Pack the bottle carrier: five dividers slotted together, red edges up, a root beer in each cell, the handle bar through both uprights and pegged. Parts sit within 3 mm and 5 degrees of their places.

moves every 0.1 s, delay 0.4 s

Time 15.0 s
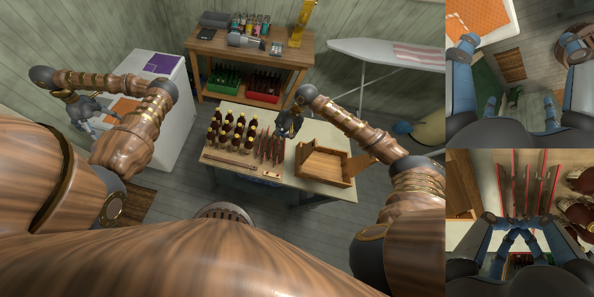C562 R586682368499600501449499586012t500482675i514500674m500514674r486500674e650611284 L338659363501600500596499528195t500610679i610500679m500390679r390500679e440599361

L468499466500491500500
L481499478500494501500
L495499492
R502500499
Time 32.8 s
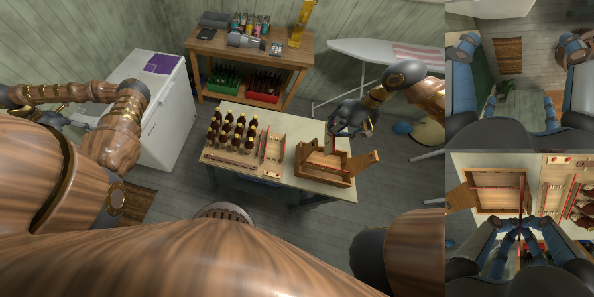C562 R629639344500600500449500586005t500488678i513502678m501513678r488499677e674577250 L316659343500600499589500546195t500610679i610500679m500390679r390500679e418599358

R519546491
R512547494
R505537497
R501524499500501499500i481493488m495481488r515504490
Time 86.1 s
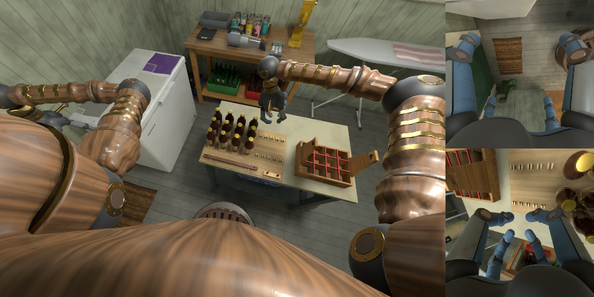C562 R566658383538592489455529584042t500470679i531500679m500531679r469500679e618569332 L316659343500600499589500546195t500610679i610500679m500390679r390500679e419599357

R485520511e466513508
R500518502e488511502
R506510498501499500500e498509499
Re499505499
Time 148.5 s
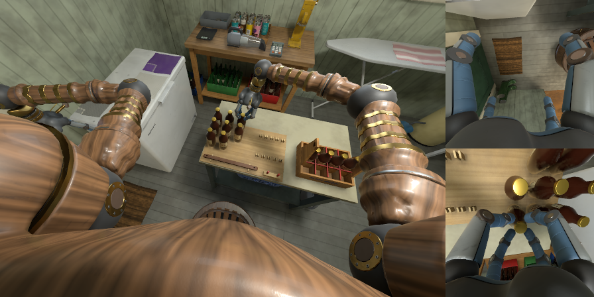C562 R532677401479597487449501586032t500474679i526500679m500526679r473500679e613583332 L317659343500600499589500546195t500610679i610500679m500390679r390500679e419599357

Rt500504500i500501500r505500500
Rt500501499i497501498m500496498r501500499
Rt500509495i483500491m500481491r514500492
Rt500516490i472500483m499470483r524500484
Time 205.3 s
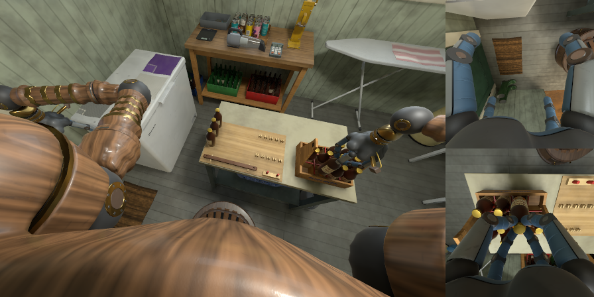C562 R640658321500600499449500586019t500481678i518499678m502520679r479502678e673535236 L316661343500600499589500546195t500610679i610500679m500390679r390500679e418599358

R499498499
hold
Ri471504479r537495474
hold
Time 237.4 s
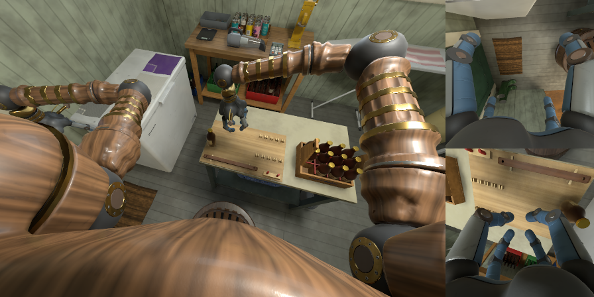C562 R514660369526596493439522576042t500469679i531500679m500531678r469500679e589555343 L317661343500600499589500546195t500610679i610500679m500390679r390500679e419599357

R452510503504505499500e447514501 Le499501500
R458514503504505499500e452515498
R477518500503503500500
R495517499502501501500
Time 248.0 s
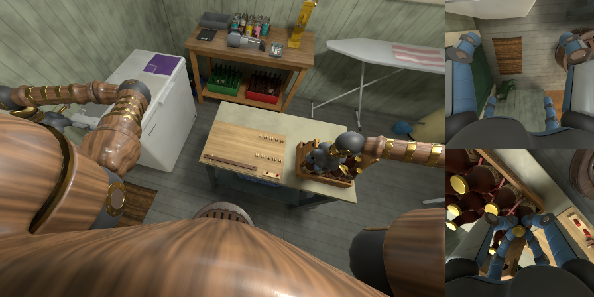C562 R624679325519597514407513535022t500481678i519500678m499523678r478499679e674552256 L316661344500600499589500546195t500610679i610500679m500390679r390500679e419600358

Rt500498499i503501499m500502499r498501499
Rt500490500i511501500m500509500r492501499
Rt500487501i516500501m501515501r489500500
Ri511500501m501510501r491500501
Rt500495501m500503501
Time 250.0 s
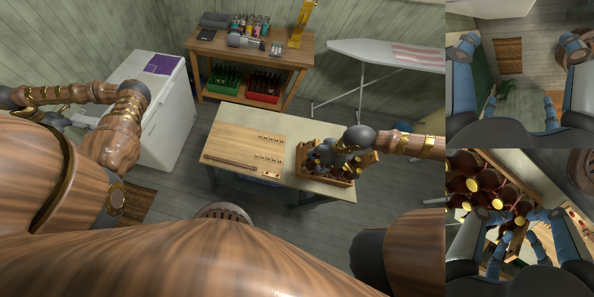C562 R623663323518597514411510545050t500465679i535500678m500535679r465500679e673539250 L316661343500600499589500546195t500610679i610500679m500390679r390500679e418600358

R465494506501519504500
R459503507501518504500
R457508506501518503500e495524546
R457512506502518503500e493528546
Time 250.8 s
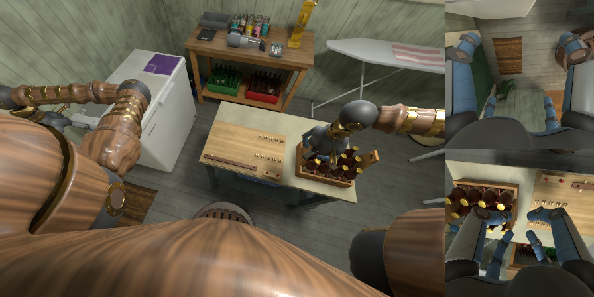C562 R599650327513599510448498586050t500465679i535500678m500535679r465500679e670544268 L316660343500600499589500546195t500610679i610500679m500390679r390500679e418599358

R459518505501518503500e479537540
R459517506501518503500e478535537
R459517506501518503500e475535535
R459518505501518503500e474535532
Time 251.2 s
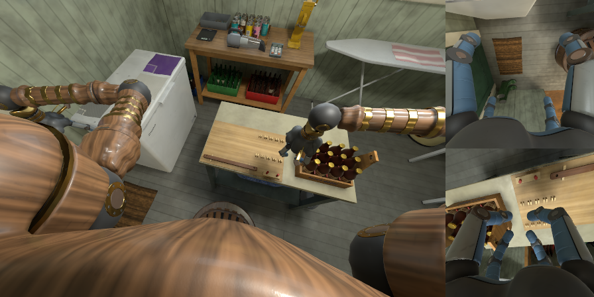C562 R580658330511599508476495597050t500465679i535500678m500535679r465500679e663559287 L316661343500600499589500546195t500610679i610500679m500390679r390500679e419600358

R459518505501518504500e473534528
R460517505501518503500
R460517505501518503500
R459518505501519503500
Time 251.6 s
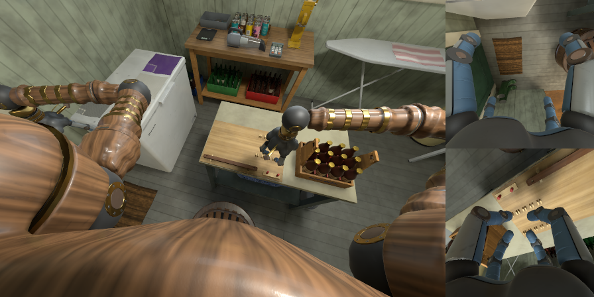C562 R562666332509599506504494600050t500465679i535500678m500535679r465500679e652575303 L316661343500600499589500546195t500610679i610500679m500390679r390500679e419599357

R459518505500519503500e467532519
R460517506500518503500e466528518
R460517506501518503500e465528515
R460518505501518503500
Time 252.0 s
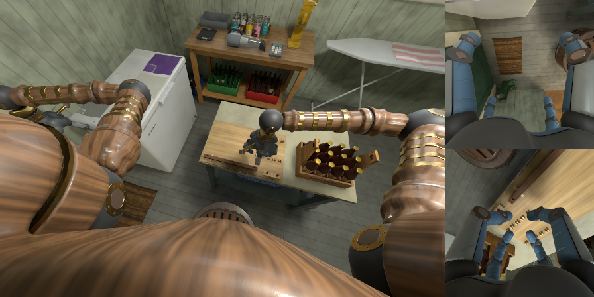C562 R545673335507600505529494595050t500465679i535500678m500535679r465500679e642586311 L316660343500600499589500546195t500610679i610500679m500390679r390500679e419599357

R460517505500518502500
R460518505500518502500e463527509
R460519505500518503500e464524507
R463525505501517503500e466525503
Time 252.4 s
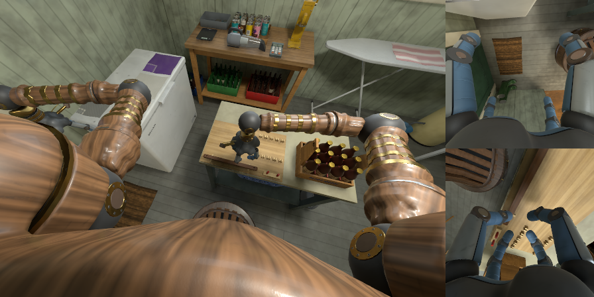C562 R524682338504600502559496581050t500465679i535500678m500535679r465500679e622603320 L317660343500600499589500546195t500610679i610500679m500390679r390500679e419599357

R469535504501514502500e469527498
R479536503500510502500e478523495
R491529501
R498517500
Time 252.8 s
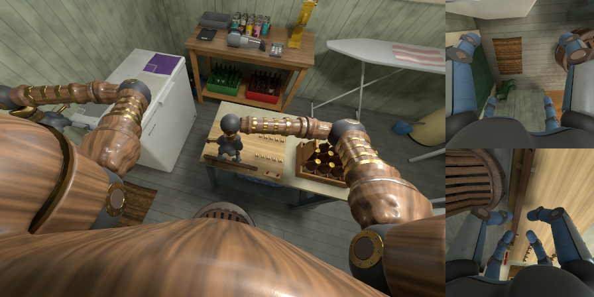C562 R506691340502600500579499561050t500465679i535500678m500535679r465500679e606615323 L317661343500600499589500546195t500610679i610500679m500390679r390500679e419599357

R501506499502500501500
hold
hold
hold
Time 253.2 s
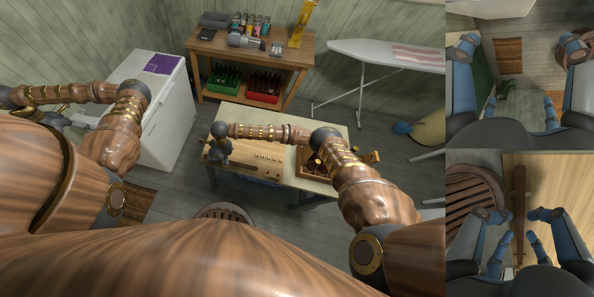C562 R498706341501600499586500551050t500465679i535500678m500535679r465500679e599622321 L317660343500600499589500546195t500610679i610500679m500390679r390500679e420599357

R502511500t500504500i496500500m500495500r505500500
R502521500
R502515499t500504500i496500500m500495500r505500500
R501503499500500501500t500504500i496500500m500495500r506500500e500499501
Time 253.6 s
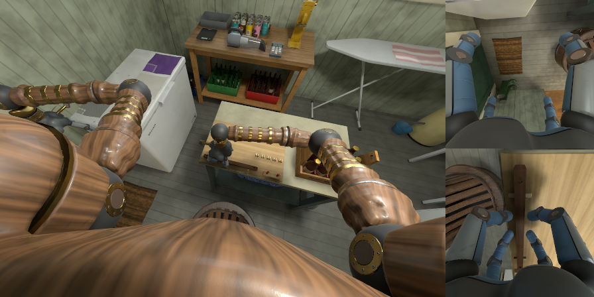C562 R498706341500600500586500550050t500465679i535500678m500535679r465500679e600623321 L317660343500600499589500546195t500610679i610500679m500390679r390500679e419599357

Rt500504500i496500500m500495500r505500500
R501499499t500504500i496500500m500495500r506500500
Rt500504500i495500500m500500499r501500499
Rt500502499i497500499m499496498r505500498
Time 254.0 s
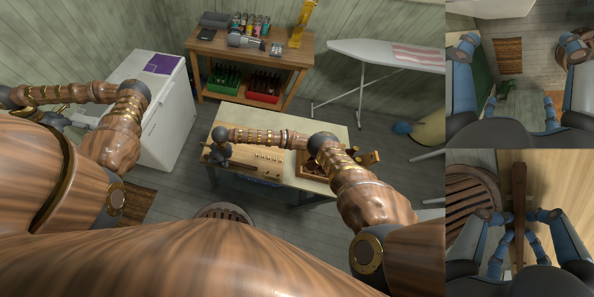C562 R499712342500600500586500550041t500470679i531500679m500530679r470500679e599625319 L317660343500600499589500546195t500610679i610500679m500390679r390500679e419599357

Rt500505497i491499496m499489495r511501495
Rt500509495i486499492m499483492r516501492
Rt500510495i485499492m499483492r516502492
R501497499i487497493m497486493r513504493
R501487499i489495495m495488494
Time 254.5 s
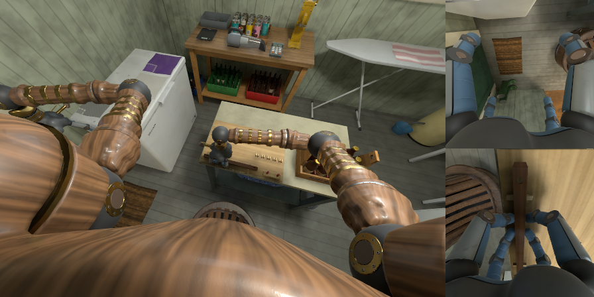C562 R499712342499600500586501550034t500473679i527501679m501527679r474499679e600625319 L317660343500600499589500546195t500610679i610500679m500390679r390500679e419599357

R504476500i490493495r511506494
R514467504i490492495m493489494r512507494e513484505
R526462508500500499500e521478505
R535464513i490491495r512508494e527478501
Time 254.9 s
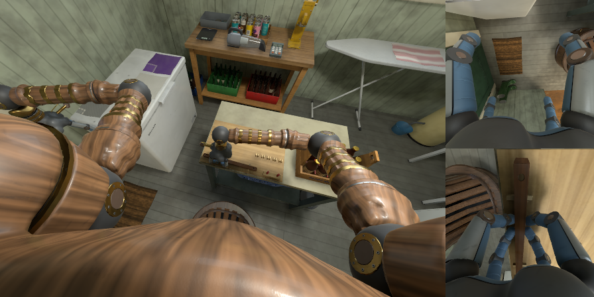C562 R499711342499600500586501550027t500475677i523504676m504522677r478497677e600624320 L317660343500600499589500546195t500610679i610500679m500390679r390500679e419599357

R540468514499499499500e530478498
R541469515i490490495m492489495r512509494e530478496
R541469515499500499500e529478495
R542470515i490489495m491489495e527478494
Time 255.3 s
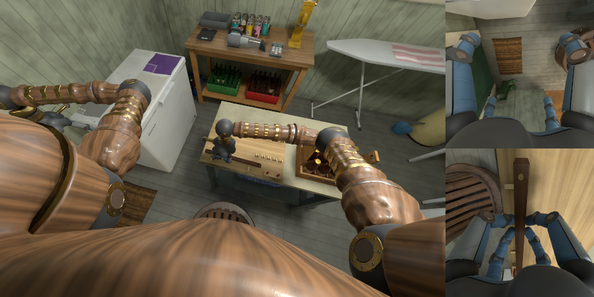C562 R506697345500600501586500551027t500475677i523503676m503522677r478497677e610616321 L317661343500600499589500546195t500610679i610500679m500390679r390500679e420599357

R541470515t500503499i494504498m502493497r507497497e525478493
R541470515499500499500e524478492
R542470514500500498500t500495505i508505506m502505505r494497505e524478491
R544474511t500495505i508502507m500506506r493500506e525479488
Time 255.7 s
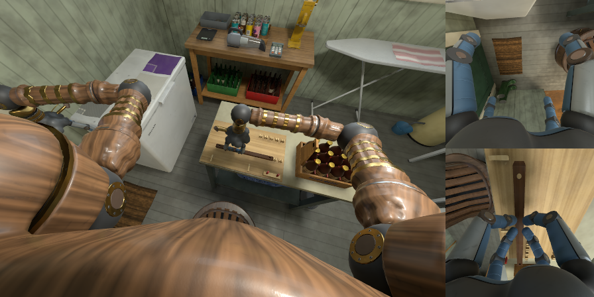C562 R524683352500600500586500551013t500482674i516495673m498515674r486504673e624606317 L317660343500600499589500546195t500610679i610500679m500390679r390500679e419599357

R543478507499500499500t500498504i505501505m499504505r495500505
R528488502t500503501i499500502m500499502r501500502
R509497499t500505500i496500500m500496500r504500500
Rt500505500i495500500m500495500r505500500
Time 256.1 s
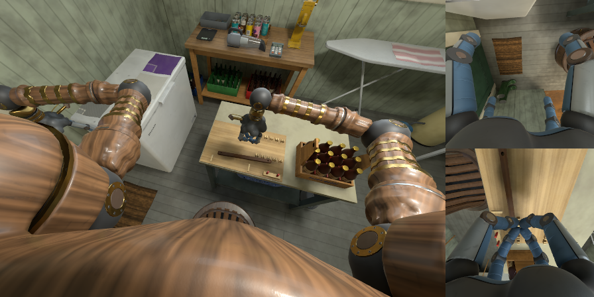C562 R542670359502600500586499551015t500481677i517500675m500515676r486500675e637597312 L317661343500600499589500546195t500610679i610500679m500390679r390500679e419599357

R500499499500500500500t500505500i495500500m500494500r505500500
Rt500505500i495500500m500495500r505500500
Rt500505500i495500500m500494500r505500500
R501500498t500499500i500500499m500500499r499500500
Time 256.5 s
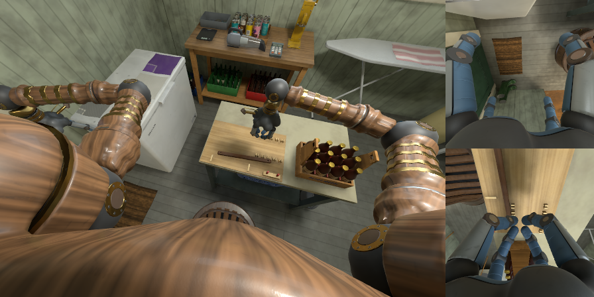C562 R551666360502600499586499551013t500483679i518500679m500515679r485500679e640595309 L316660343500600499589500546195t500610679i610500679m500390679r390500679e418599358

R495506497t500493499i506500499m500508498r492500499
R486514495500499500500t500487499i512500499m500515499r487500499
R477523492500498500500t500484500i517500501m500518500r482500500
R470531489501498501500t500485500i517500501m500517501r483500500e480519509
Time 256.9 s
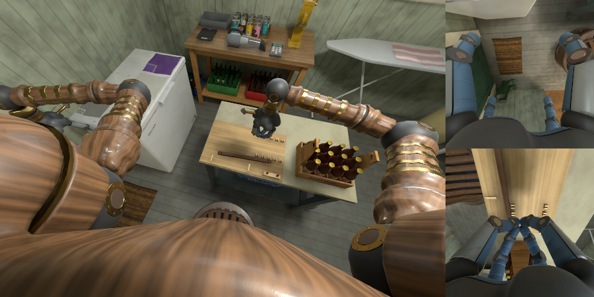C562 R552666360502600499586499551004t500488680i513500680m500512681r488500680e641595309 L317660343500600499589500546195t500610679i610500679m500390679r390500679e419599357

R467534488501498501500t500490500e478520510
R466534487501497501500e475522510
R466535487501497501500i502500500e474523508
R467535488501498501500e474522507
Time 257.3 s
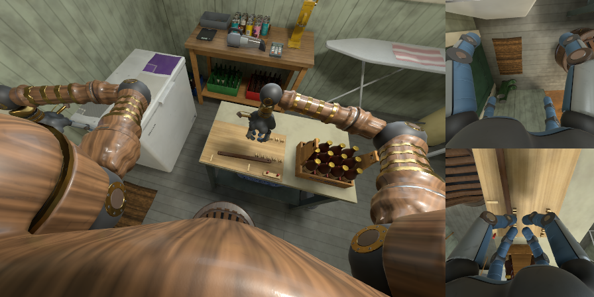C562 R546672358502600498585499553029t500475679i524500678m500524679r477500679e637599311 L316660343500600499589500546195t500610679i610500679m500390679r390500679e419599357

R472538490501498501500e476522504
R479540492501498501500e480522500
R488534495e487517497
R496524497e493511497
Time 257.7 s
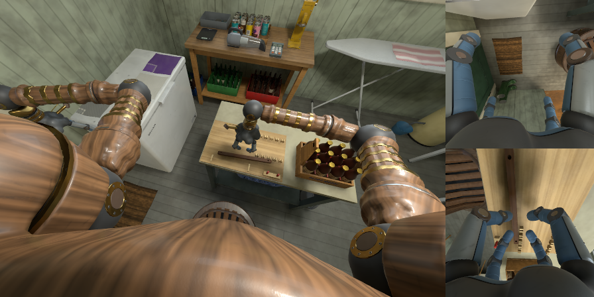C562 R531688353501600499583499556049t500465679i535500679m500534679r466500679e626608315 L317660343500600499589500546195t500610679i610500679m500390679r390500679e419599357

R500512498
hold
hold
hold
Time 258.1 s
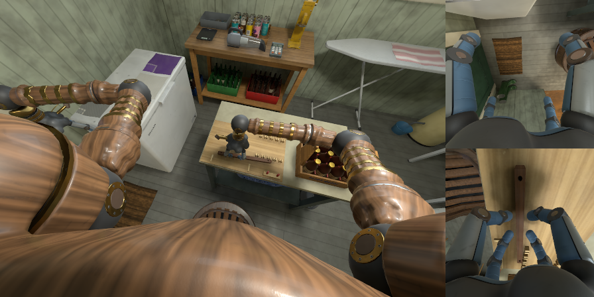C562 R521705350501600500582500558050t500465679i535500679m500534679r465500679e617617315 L317661343500600499589500546195t500610679i610500679m500390679r390500679e419599357

hold
hold
hold
R502499499
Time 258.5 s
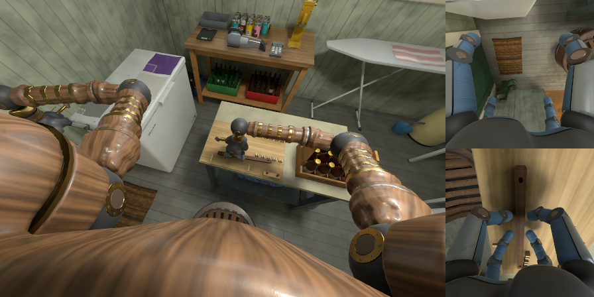C562 R520708350500600500582500558050t500465679i535500679m500534679r465500679e617619315 L317660343500600499589500546195t500610679i610500679m500390679r390500679e419599357

hold
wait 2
R501509500
R501517500500500501500
R501514499
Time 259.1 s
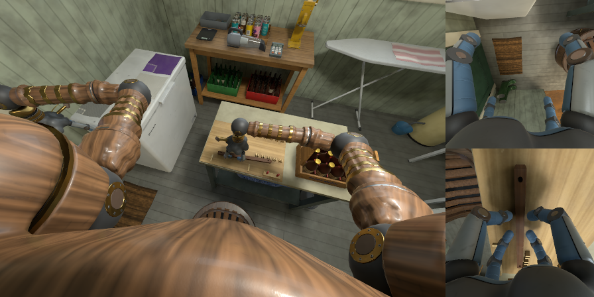C562 R521708350500600500582500558050t500465679i535500679m500534679r465500679e617619315 L317660343500600499589500546195t500610679i610500679m500390679r390500679e419599357

R501507499
hold
Rm500501500
hold
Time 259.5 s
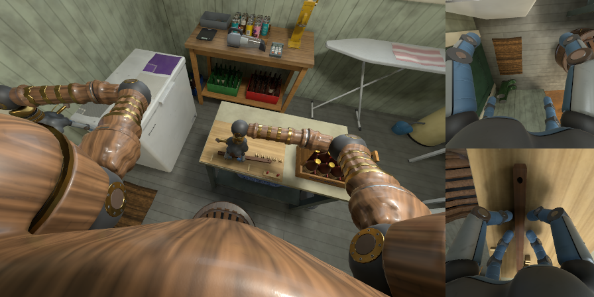C562 R521713350500600500582501558049t500465679i535500679m500534679r465500679e617621313 L317660343500600499589500546195t500610679i610500679m500390679r390500679e419599357

Rm500501500
Rt500502500i498500500m500498500r502500500
Rt500504500i495500500m500496500r504500500
Rt500505500
Rt500504500i495500500m500496500r504500500
Rt500504500i495500500m500496500r504500500
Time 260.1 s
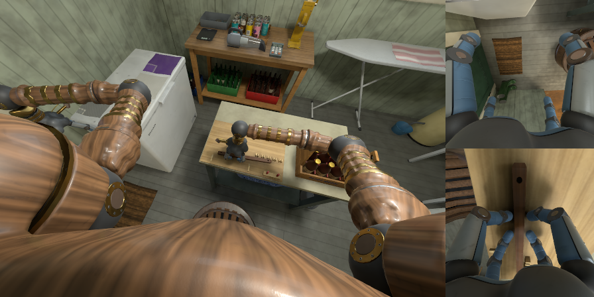C562 R521713351499600500582500558049t500466679i534500679m500534678r465500678e617621313 L317661343500600499589500546195t500610679i610500679m500390679r390500679e419599358

Rt500504500m500496500r504500500
Rt500505500i495500500m500496500r504500500
Rt500499500i500499500m500496500r504500500
Rt500503498i496499498m500496498r504500498
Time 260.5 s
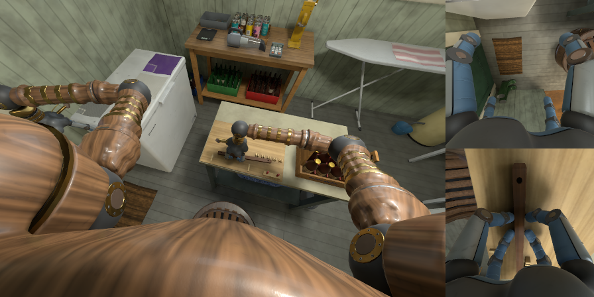C562 R521713351499600500582501558039t500471679i529500679m500530678r470500678e617621313 L317661343500600499589500546195t500610679i610500679m500390679r390500679e419599358

Rt500507496i489500494m500490495r509500495
Rt500512494i482500491m500485492r515501492
Rt500512495m499486493
Ri486496493m497488494r512503494
Rt500509496i488493494m495490495r510505495
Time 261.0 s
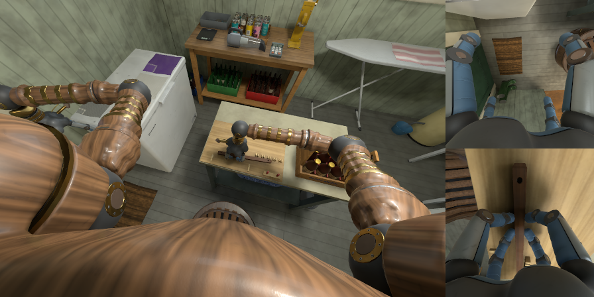C562 R521713351499600500582501558033t500473678i526501678m501526678r474499678e617621313 L317660343500600499589500546195t500610679i610500679m500390679r390500679e419599358

Ri489491494m494490495r510506495
hold
Ri489490494m493490495r510507495
hold
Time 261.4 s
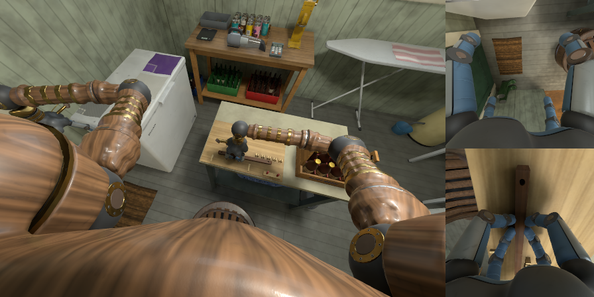C562 R521713350499600500582501558027t500476677i522504676m503522676r477497676e617621313 L317660343500600499589500546195t500610679i610500679m500390679r390500679e419599357

Ri489488494m492490495r511508495
hold
Ri489487494r511509494
hold
R501499499i489487494m491490495
R501493499
R501485498m490490495r511510494e501492506
R501479498e502489507
R500477497
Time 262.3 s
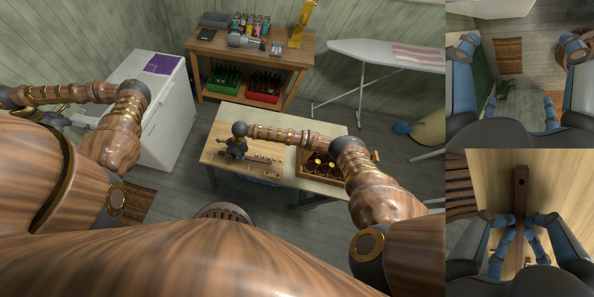C562 R521713350499600500582501558027t500476677i522504676m503522676r477497676e617621313 L317660343500600499589500546195t500610679i610500679m500390679r390500679e419599357

R500479498t501509495m489490495r511511494
R500484498
R501491499
hold
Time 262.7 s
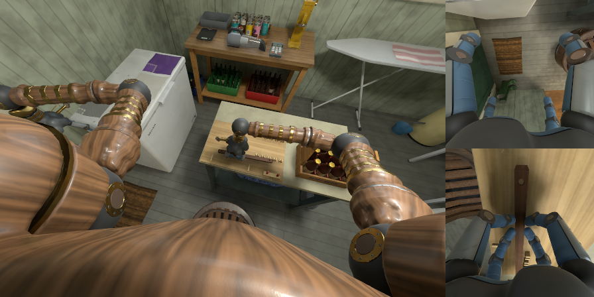C562 R521705350499600500582501558027t500476677i522504676m503522676r477498676e618618314 L317660343500600499589500546195t500610679i610500679m500390679r390500679e419599357

Rt501509495m488490494
hold
R502498499
R507491501
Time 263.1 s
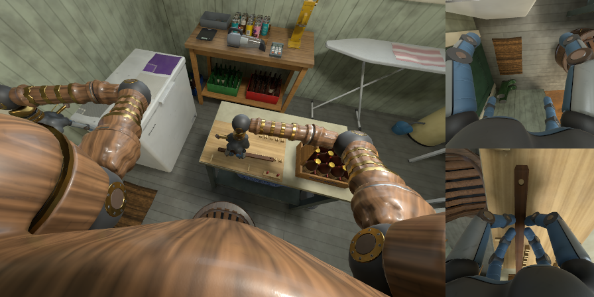C562 R521701350499600500582501558027t500476677i522504676m503523676r477498676e619617315 L317660343500600499589500546195t500610679i610500679m500390679r390500679e419599357

R513482504499501499500e509488502
R521472507e514482502
R527464510500501499500e519479499
R529461512500502500500e521477498
R530461512499502499500e520476498
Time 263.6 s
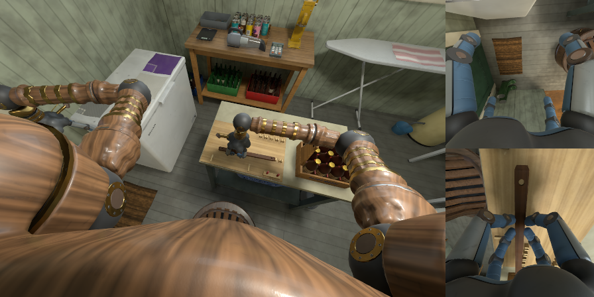C562 R524697351500600500582501557027t500476677i522504676m503523676r477498676e621614315 L317660343500600499589500546195t500610679i610500679m500390679r390500679e419599357

R530460511499502499500e517477498
R530461511499502499500e518477496
R533466508e520479492
R537473503499501499500e522482487
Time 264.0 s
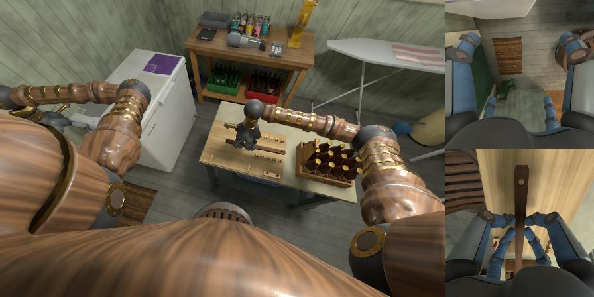C562 R536681356500600500583500555027t500476677i522504676m503523676r477498676e631604313 L317660343500600499589500546195t500610679i610500679m500390679r390500679e419599357

R532484498e519489486
R524493496e514494488
R515498496
R507499498
